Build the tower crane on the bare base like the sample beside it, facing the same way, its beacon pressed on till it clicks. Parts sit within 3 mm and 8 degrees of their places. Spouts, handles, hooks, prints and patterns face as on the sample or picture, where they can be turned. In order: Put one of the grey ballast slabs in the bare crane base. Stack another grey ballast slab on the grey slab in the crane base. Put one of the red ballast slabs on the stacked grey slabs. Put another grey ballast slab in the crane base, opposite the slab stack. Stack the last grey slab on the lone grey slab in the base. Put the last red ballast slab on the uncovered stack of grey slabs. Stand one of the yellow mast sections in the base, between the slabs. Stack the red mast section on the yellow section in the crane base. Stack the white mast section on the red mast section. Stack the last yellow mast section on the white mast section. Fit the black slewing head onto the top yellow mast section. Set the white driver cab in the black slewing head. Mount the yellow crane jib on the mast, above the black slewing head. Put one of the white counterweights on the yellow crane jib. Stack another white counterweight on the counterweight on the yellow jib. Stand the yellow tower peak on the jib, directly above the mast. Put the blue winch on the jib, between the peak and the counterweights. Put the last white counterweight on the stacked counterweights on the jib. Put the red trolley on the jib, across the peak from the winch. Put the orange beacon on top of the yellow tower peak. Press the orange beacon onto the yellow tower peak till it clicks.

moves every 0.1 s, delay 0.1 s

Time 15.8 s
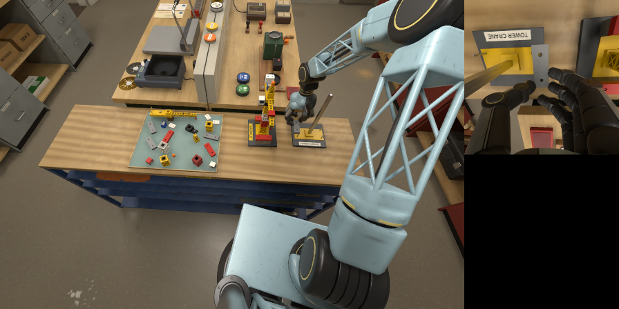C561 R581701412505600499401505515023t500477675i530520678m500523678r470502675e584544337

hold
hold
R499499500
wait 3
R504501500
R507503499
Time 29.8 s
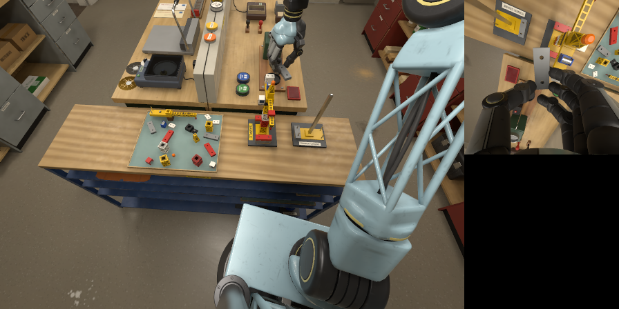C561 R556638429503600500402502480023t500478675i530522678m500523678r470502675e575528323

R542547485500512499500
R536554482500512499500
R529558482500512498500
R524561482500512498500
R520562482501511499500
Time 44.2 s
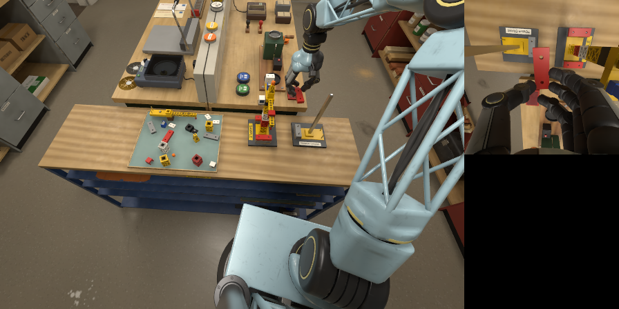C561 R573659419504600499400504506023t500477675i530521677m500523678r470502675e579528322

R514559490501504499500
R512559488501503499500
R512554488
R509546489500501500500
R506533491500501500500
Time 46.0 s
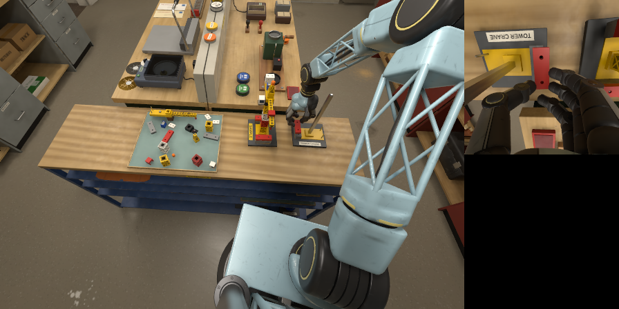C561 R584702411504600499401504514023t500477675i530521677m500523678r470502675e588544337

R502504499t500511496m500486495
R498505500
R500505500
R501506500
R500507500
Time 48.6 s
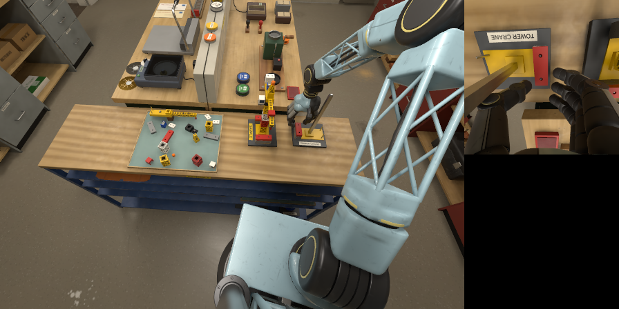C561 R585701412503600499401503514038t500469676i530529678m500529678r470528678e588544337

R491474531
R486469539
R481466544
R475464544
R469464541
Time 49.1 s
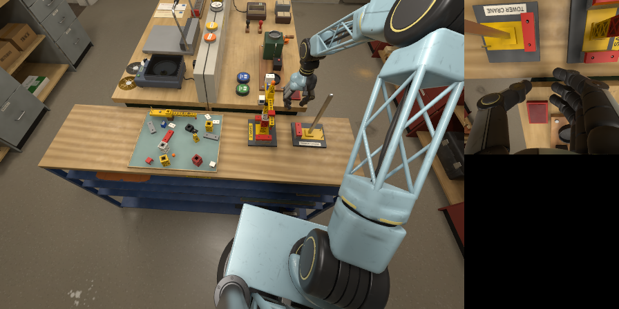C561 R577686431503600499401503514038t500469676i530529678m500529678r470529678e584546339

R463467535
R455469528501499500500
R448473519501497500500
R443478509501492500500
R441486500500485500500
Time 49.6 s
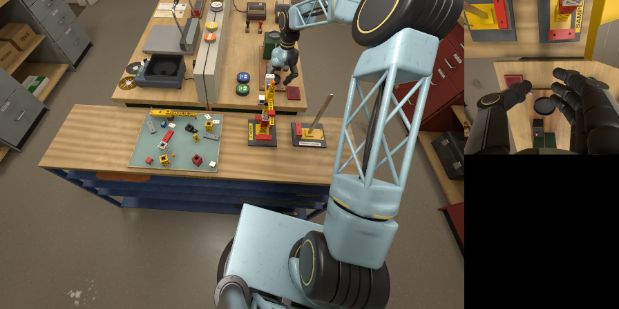C561 R550668446503600500400503508038t500469676i530529678m500529678r470529678e570548344

R440493491500479500500
R441500483500474501500
R443508477500472501500
R447515472500472501500
R451521468500472501500
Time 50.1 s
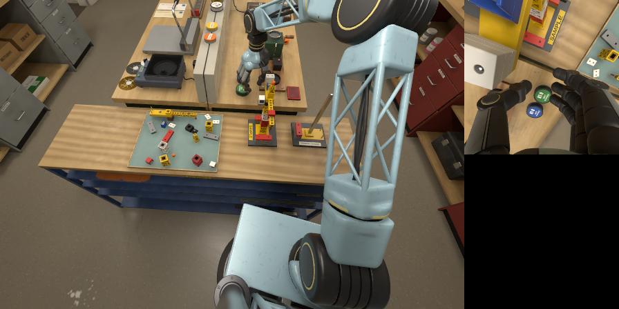C561 R518670436502600501408502461038t500469676i530529678m500529678r470529678e560546343

R455526466500472501500
R459529464499472501500
R462532463499472501500
R464534462499472501500
R466536461499472501500
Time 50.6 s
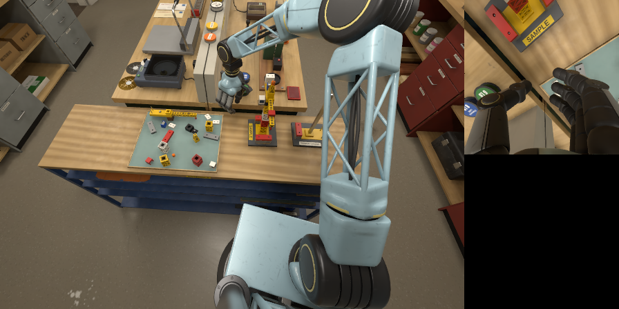C561 R496686417501600501441501419038t500469676i530529678m500529678r470529678e554548345

R468537461500474501500
R471536463500479501500
R474533466499485500500
R481528473499491500500
R489520483
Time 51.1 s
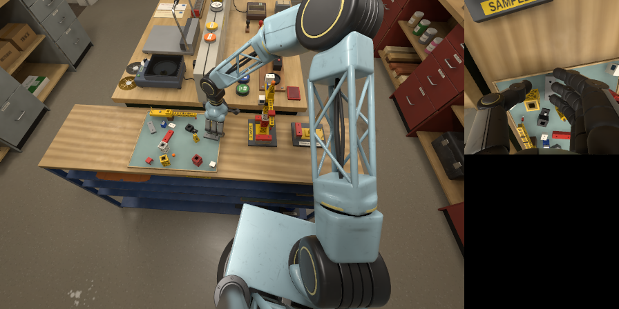C561 R481705398501600500473500404038t500469676i530529678m500529678r470529678e546554349

R495510491
hold
hold
R500499500
hold
R500502499
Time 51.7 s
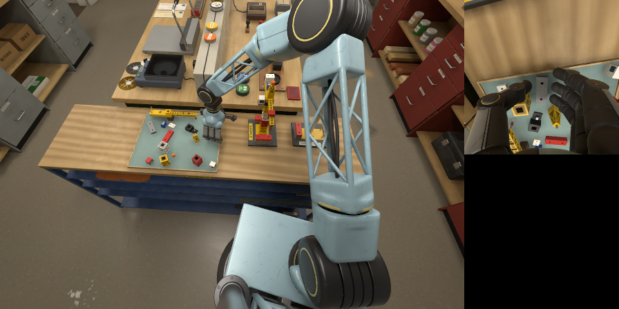C561 R479708395500600500473500404038t500469676i530529678m500529678r470529678e544555349

R499507498501499501500
R499512498
R500515499
R500515500
R500511500
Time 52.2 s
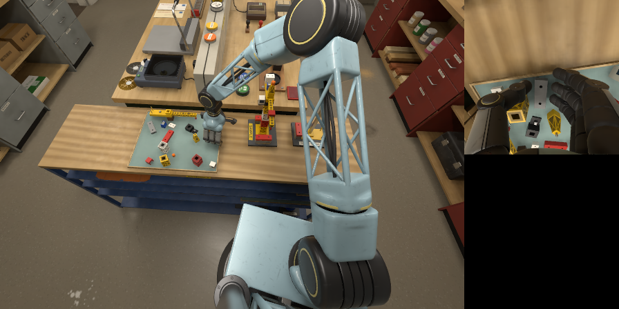C561 R479713395499600501474500404038t500469676i530529678m500529678r470529678e543557351

R501505499t500504500i500496500m500497500r500497500
R501505500t500505500m500496500r500496500
Rt500505500i500497501m500496500r500496500
Rt500505500i500497501m500496500r500496500
Rt500505500i500497501m500496500r500496500
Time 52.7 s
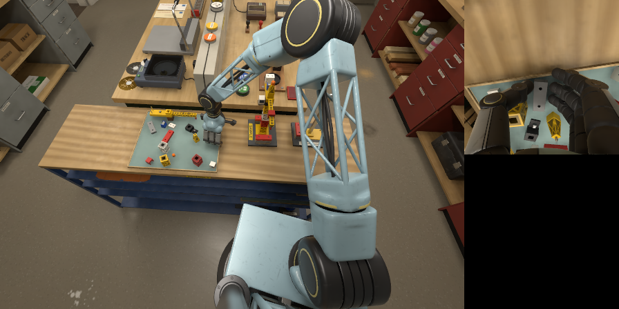C561 R479715395500600500474500404030t500473676i530527677m500526678r470525678e542559352

Rt500505500m500496500r500496500
Rt500505500i500497501m500496500r500496500
Rt500499500m500501500r500496500
Rt500499500r500501500
Ri500496501
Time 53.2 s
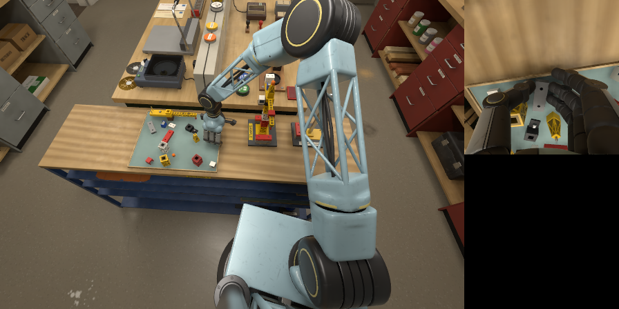C561 R479715395500600499474499404025t500476676i530527677m500524678r470521678e542559352

hold
hold
hold
Ri500495500
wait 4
Ri500500501
Rt500507497i500498499m500497499r500497499
Rt500513495i500494499m500494498r500494498
Rt500518493i500491498m500491497r500492497
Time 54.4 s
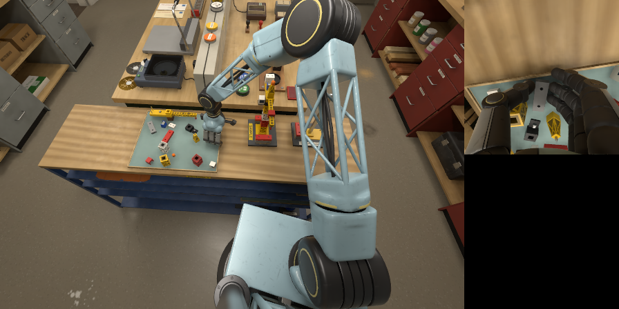C561 R479715394500600499473499404026t500476676i530527678m500525678r470523678e542559352

R502499501t500515495r500492498
R502489500t500513495i500494499m500490497
R503471494501501500500t500511496i500497500m500488497r500492498
R504451486500505500500t500507498m500493499
R506439481500510501500t500505499i500497500m500496500r500496499
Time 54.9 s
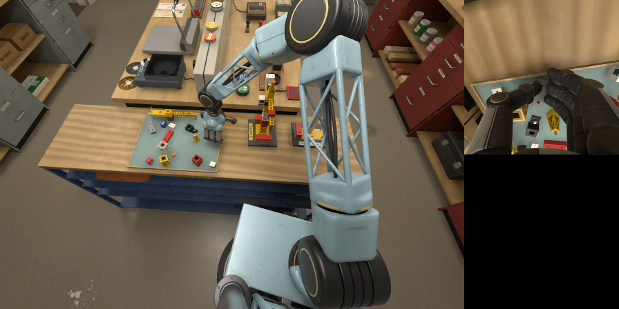C561 R480706392500600501472500404002t500491671i530518676m500516675r470514676e545549345

R509439480500515500500t500491505i500503502m500505503r500504502
R507462487500511500500t500493505i500501502m500502502r500501502
R502487495t500495505i500499502m500499502r500500503
Rt500500502i500497501r500498501
Rt500503501i500495500m500496500r500496500
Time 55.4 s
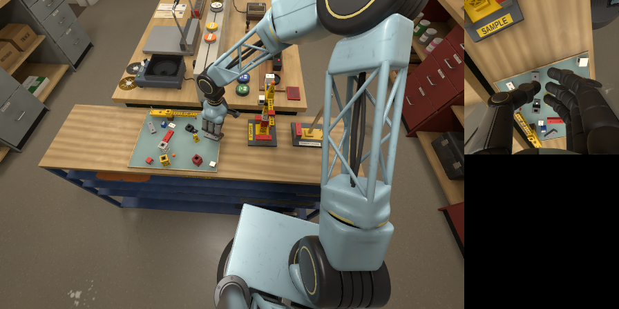C561 R482686386499600502457501410007t500486675i530518678m500516678r470515678e549536334

Rt500504500i500495500m500495500r500495500
Rt500495500i500500499m500502500r500502500
Rt500490500i500505500m500506500r500507500
Rt500487500i500509500m500510500r500512500
Rt500487500i500511500m500512500r500513500
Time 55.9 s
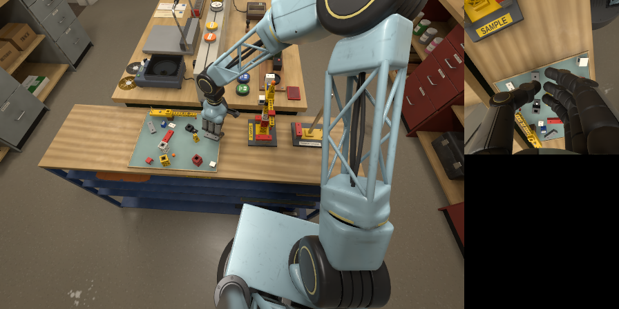C561 R482686386499600501457501410010t500483676i530517678m500516678r470516678e549536335

Rt500488500i500511500m500511500r500512500
hold
Rr500504500
hold
hold
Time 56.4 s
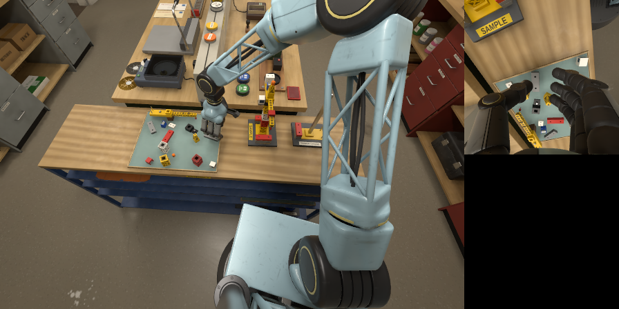C561 R482686386499600501457501410036t500470676i530529678m500528678r470529678e549537335

hold
R500496500
R500493500
R498499503
R494510506
R489524512500498500500
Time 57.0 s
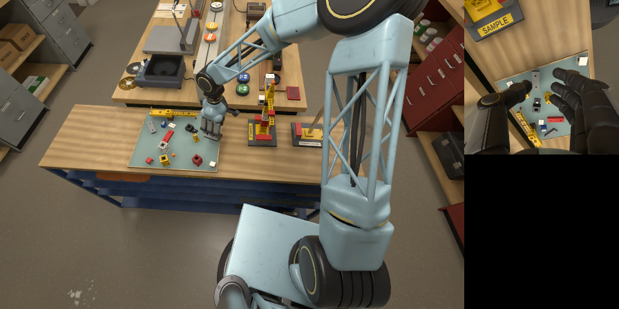C561 R481685387499600501457501410036t500469676i530529678m500529678r470529678e549536335

R486535515500497499500
R485540517500497499500
R485538516500497500500
R490529512
R495518506
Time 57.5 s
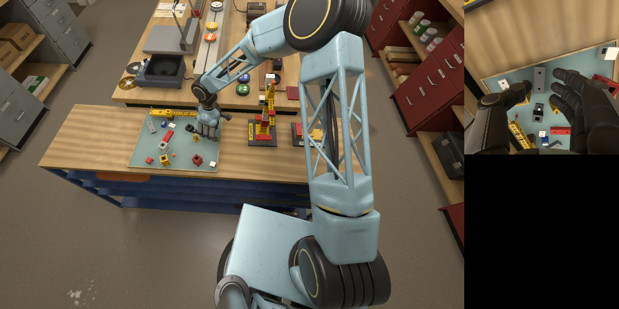C561 R474704395500600500462500408036t500469676i530529678m500529678r470529678e541551347

R497507502
hold
R501500500
hold
hold
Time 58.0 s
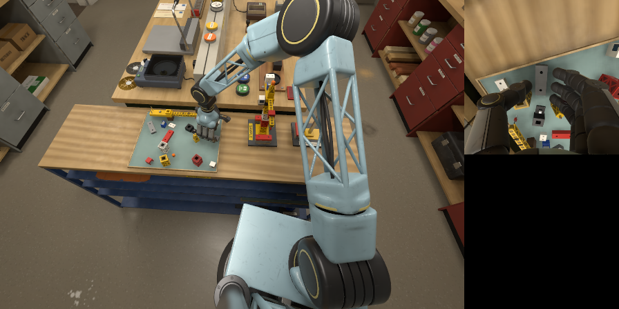C561 R473707396500600501462500408036t500469676i530529678m500529678r470529678e539555349

hold
R501504500
R501510500500499500500
R500514500
R500515500
R500512500
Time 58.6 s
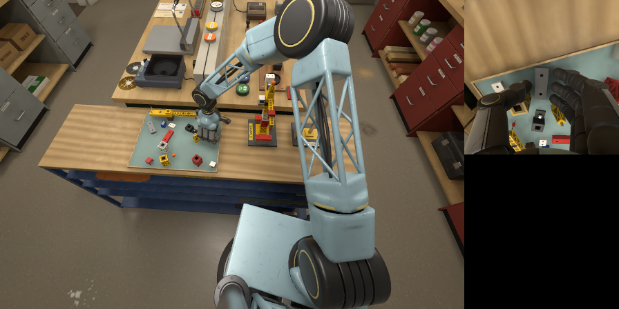C561 R473713396500600500463500407036t500469676i530529678m500529678r470529678e538558351

R500508500
R500504500
hold
Rt500502500i500499500m500499500r500499500
Rt500505500i500495500m500496500r500495500
hold
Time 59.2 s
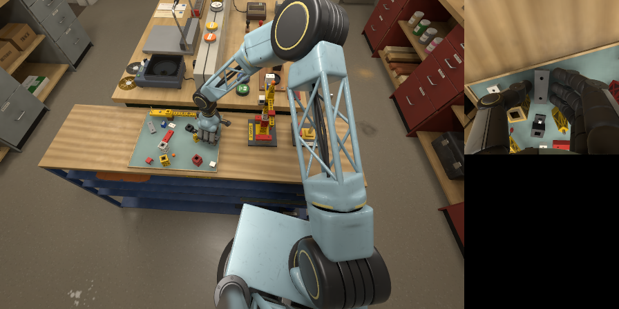C561 R473715396500600500463500407036t500470676i530529678m500528678r470528678e537560352

Rt500505500m500496500
Rt500505500i500495500m500496500r500495500
Rt500505500m500496500
Rt500499500i500495500m500496500r500495500
Rt500503499i500499500m500499500r500499500
Rt500509497i500496499m500497499r500496499
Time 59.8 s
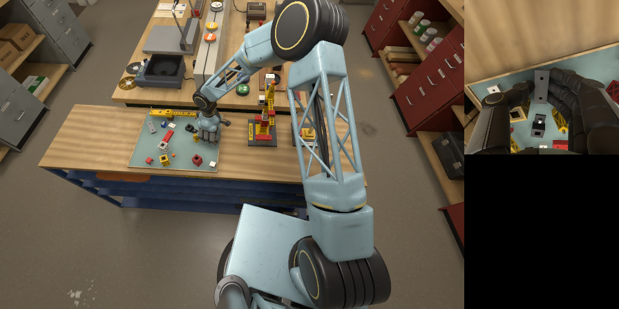C561 R473715396500600501463500407026t500473676i530522678m500522678r470522678e537560352

Rt500517494i500494498m500495498r500494498
R500500500t500518493i500493497m500493497r500493497
R500497499t500517494i500491497m500492497r500491497
R499493497500501500500
R496492491500503500500
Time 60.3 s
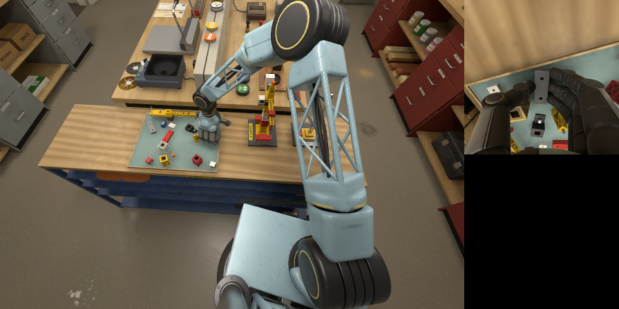C561 R473714396500600500462500407023t500476675i530522678m500522678r470522678e537560352

R493495485500506500500
R491498480500507500500
R490499478500508500500
R490501479500508500500
R492504482500506500500
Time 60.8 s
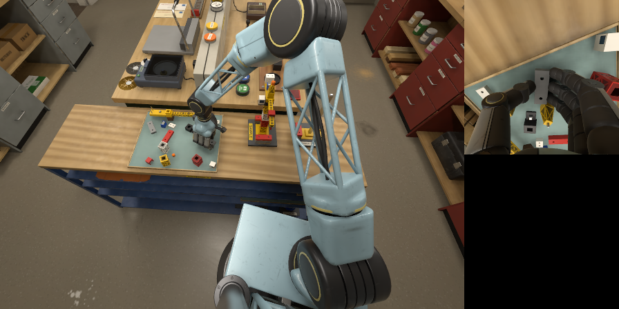C561 R469713387500600501451500413023t500476675i530522678m500522678r470522678e532555348

R495505489500504500500
R498504494
R499502498499501500500
hold
hold
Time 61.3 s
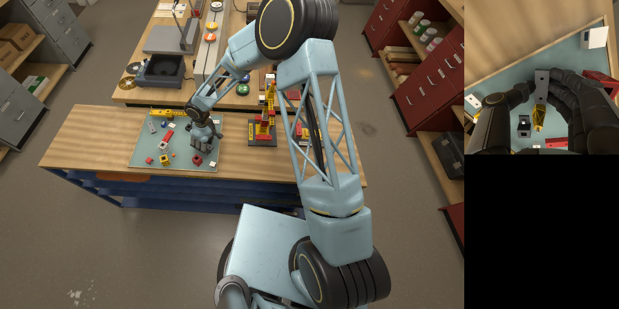C561 R467715382500600500447500415023t500476675i530522678m500522678r470522678e528554346

hold
R500500499t500512496i500493498m500494498r500493498
Rt500504499i500498500m500498500r500498500
Rt500499500i500501500m500501500r500501500
hold
Rt500499500i500501500m500501500r500501500
Ri500501500m500501500r500501500
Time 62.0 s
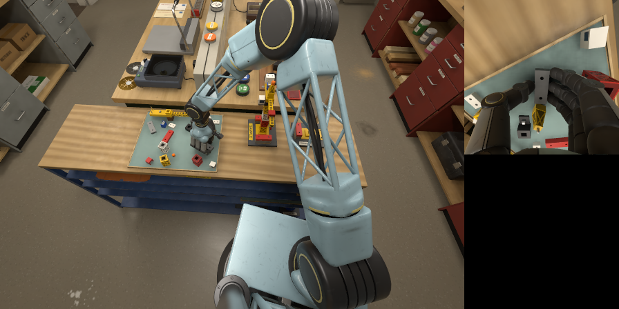C561 R467715382500600500447500415026t500474676i530524678m500524678r470524678e528554346

Rt500497500i500503500m500503500r500503500
Rt500495500i500505500m500505500r500505500
Rt500495500
hold
hold
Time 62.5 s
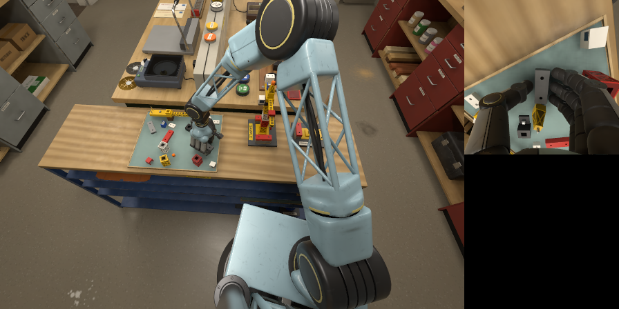C561 R467715382500600500447500415034t500471676i530528678m500528678r470528678e528554346

hold
R500499500
R501494500
R502488499
R508484495
R514483491
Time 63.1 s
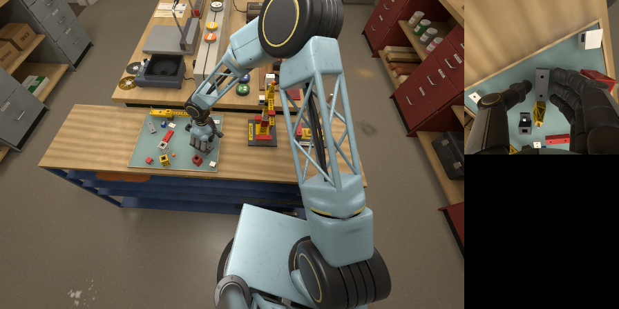C561 R468710381500600500447500415037t500469676i530529678m500529678r470529678e530551344

R514489491
R509495494500500499500
R504500498
hold
R501500500
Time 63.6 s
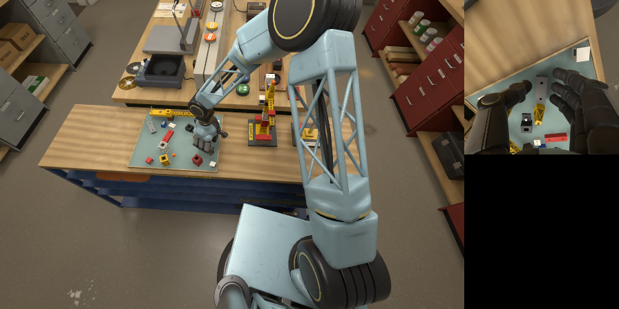C561 R472708379501600500447501415037t500469676i530529678m500529678r470529678e533547342

hold
hold
R500504499500500501500
R500510498
R500514499
R499515500
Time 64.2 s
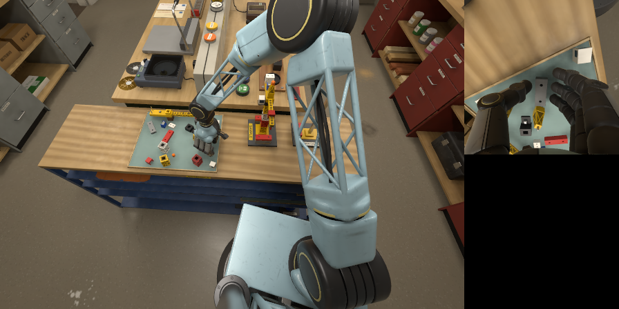C561 R472711378500600500447500415037t500469676i530529678m500529678r470529678e531549343

R500513500
R501509500t500502500i500497500m500498500r500497500
Rt500505500i500494500m500495500r500494500
R500501500501501500500
Rt500505500i500494500m500495500r500494500
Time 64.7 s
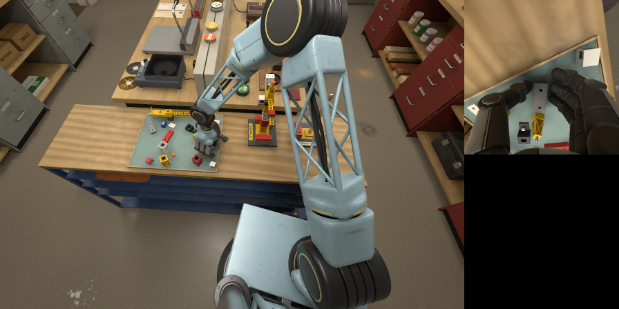C561 R472715378500600500446500416030t500472676i530525678m500525678r470525678e530551344

R501501500500500500500t500505500i500494500m500495500r500494500
Rt500505500i500494500m500495500r500494500
Rt500500499i500494500m500499500r500499500
Ri500494500
Rt500500499i500494499m500500499
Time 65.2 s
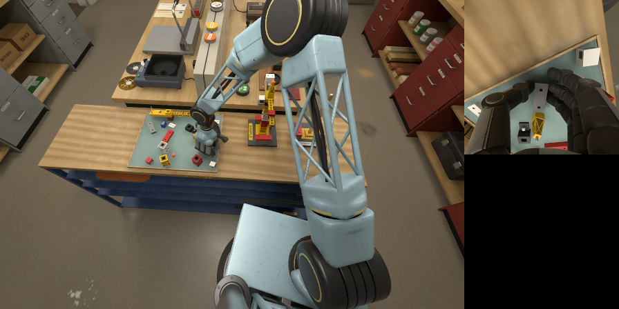C561 R472715378499600500446500416026t500474676i530518678m500523679r470521679e530551344

Ri500494500
Rt500500501i500495500
Ri500495500
Ri500495500
Rt500503499i500499499m500499500r500497499
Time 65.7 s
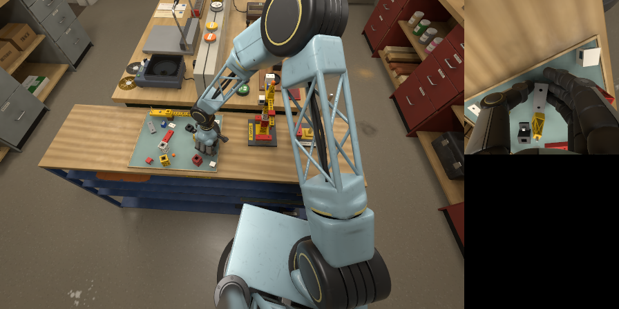C561 R472715378499600500446500416027t500474676i530510678m500523678r470522678e530551344

Rt500509497i500497498m500495499r500494498
Rt500515494i500495497m500492498r500491497
R500500500t500516494i500494497m500491497r500491497
R500495501m500490497
R502487502r500491497
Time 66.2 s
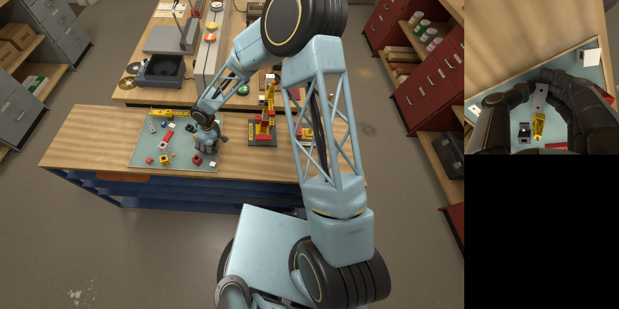C561 R472715378500600500446500416023t500477675i530504675m500523678r470520678e530551344

R509475508500501500500i500499500m500489497
R516465515500503500500
R523454523500508500500
R528446528500514500500
R531443530500520500500
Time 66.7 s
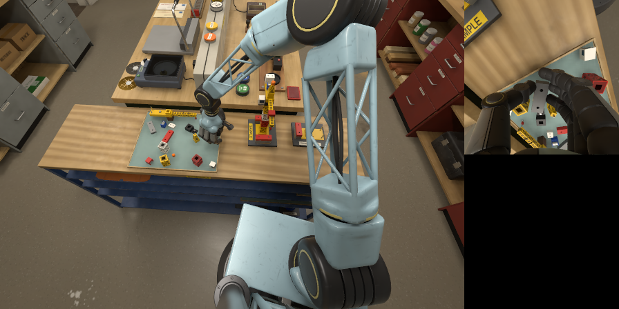C561 R480697386500600501439501421023t500477675i530503675m500524678r470520678e540543340

R533445531500525500500
R532447531500531500500
R531450530500534499500
R531452529500535499500
R532454529500536499500
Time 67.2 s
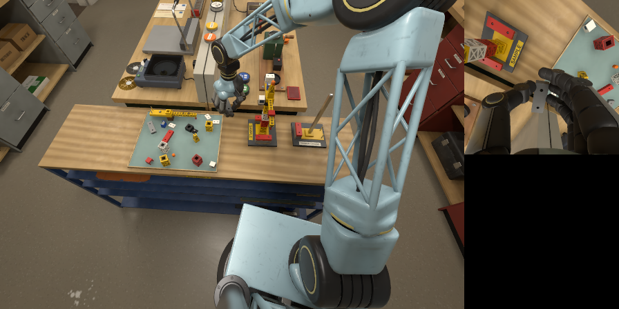C561 R499665405501600501404501471023t500477675i530503675m500524678r470520678e552529326

R534456530500536499500
R535457530500536500500
R536460530500536500500
R537461531500535499500
R539464532500535499500
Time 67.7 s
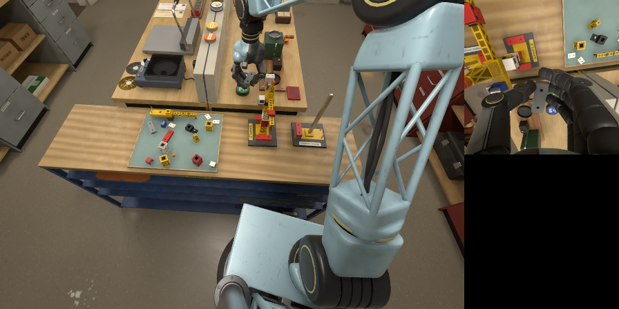C561 R517644420501600500405501532023t500477675i530503675m500524678r470520678e553525322

R542468533500536499500
R546473533500536499500
R548478533500535499500
R550486532500535499500
R553493531500535499500
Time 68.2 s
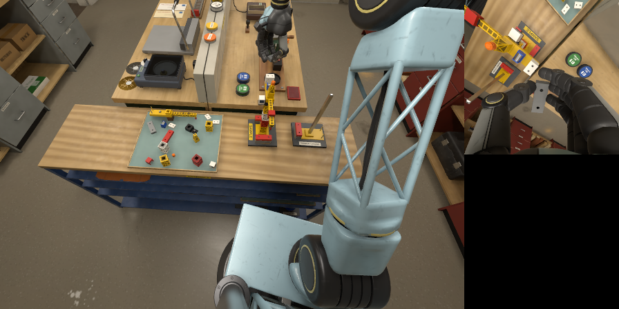C561 R544628439501600498453503588023t500477675i530503675m500524678r470520678e557531329

R555503528500536500500
R556511525500536500500
R555520519500535499500t500512496m500488496
R554527513500535499500
R552534505501536500500
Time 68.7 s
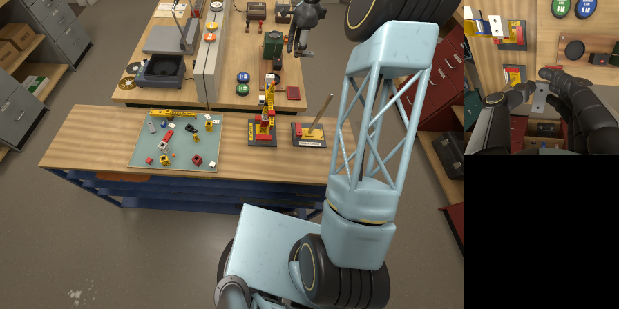C561 R575636451499600496520504598023t500477675i530503675m500523678r470520678e565543341

R549539498501536500500
R544542489500535500500
R538544483500535500500
R535545477500536500500
R533545472500536500500
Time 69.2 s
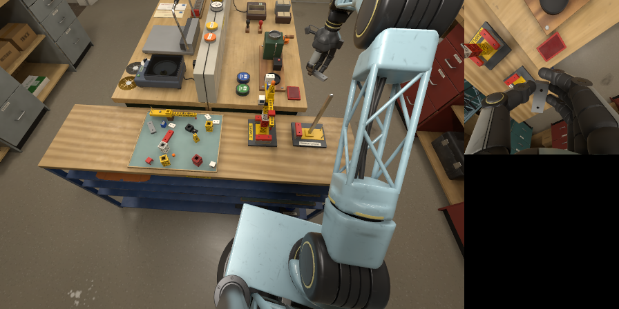C561 R598659445496600497577505563023t500477675i530503675m500523678r470520678e572547343

R530547466500534500500
R528549461500532499500
R526550457500527499500
R523549456500522500500
R521546457500515500500
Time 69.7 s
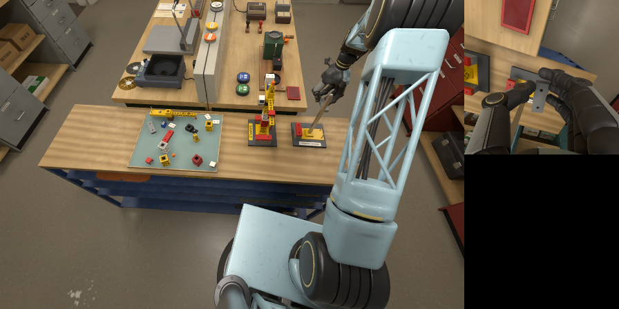C561 R613687424495600500599505512023t500477675i530503675m500523678r470520678e576546342

R517541460500509500500
R511531470500505500500
R506519481
R502508491
hold
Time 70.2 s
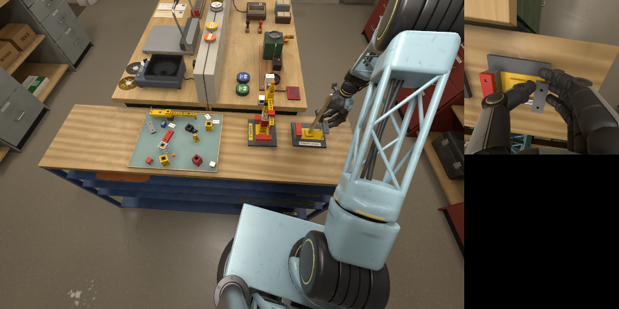C561 R618701410494600501600506503023t500477675i530503675m500523678r470520678e581547342

hold
hold
R496502497499498499500
R493503494499497499500
R494503496499498499500
R498503499
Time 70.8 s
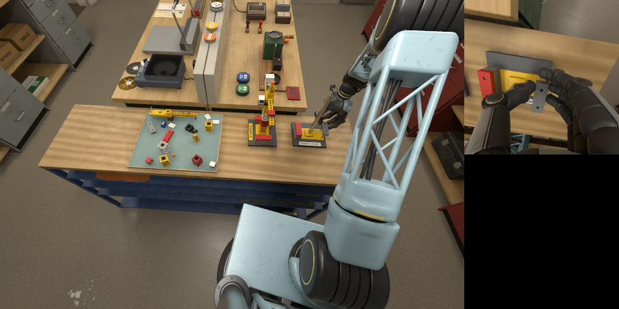C561 R617702408496600499600505505023t500477675i530503675m500523678r470520678e579547342

R500505500
R500506500
R500506500
R500507500
R500509500
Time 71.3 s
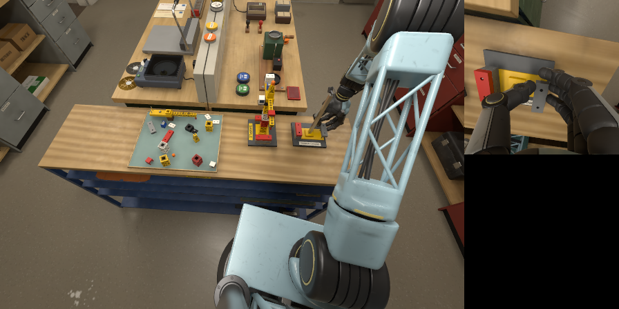C561 R616705408496600499600504505023t500477675i530503675m500523678r470520678e579549343

R500512500
R500514500
R500513500
R500509500
R500505499
